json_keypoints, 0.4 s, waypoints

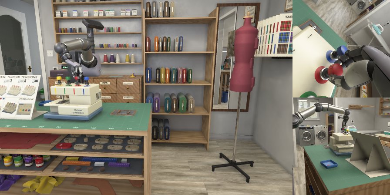R 196 -696 261, 0 0 -100, 98 -22 0, 19, tips 14 23 104, 20 56 105, 5 54 105, -9 36 47. Base. Camera 722 -1871 388, -7 98 -21, 100 8 0
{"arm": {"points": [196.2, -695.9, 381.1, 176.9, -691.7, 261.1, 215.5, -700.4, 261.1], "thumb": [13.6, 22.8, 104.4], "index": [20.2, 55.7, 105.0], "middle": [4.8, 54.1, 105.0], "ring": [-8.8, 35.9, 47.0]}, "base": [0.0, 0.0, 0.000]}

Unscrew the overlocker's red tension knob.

{"arm": {"points": [196.1, -695.5, 382.3, 175.5, -697.1, 262.3, 216.8, -693.3, 262.4], "thumb": [13.8, 20.7, 104.5], "index": [20.1, 57.0, 105.1], "middle": [4.8, 55.4, 105.1], "ring": [-8.8, 35.7, 47.1]}, "base": [-0.1, 0.0, 0.000]}
